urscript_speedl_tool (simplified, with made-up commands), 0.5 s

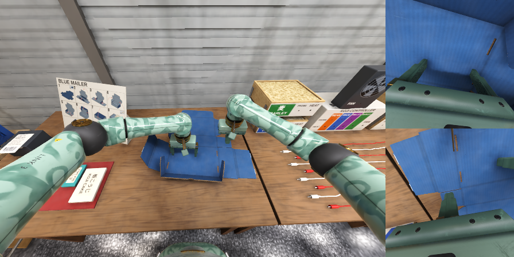R 167 482 386, 1 100 2, -100 1 6, 0. L -43 552 361, 0 100 0, -100 0 8, 104. Base. Head 0 46. Camera 567, 0 72 70, 100 0 0

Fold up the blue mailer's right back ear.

right: speedl(in_tool([-0.101, -0.110, 0.117, 0.00, 0.00, 0.00]), a=5)
right: rq_move(255)
left: speedl(in_tool([0.000, 0.000, 0.000, 0.00, 0.00, 0.00]), a=5)
left: rq_move(14)
set_base([0.000, 0.000, 0.000])
set_head([0.00, 0.00])
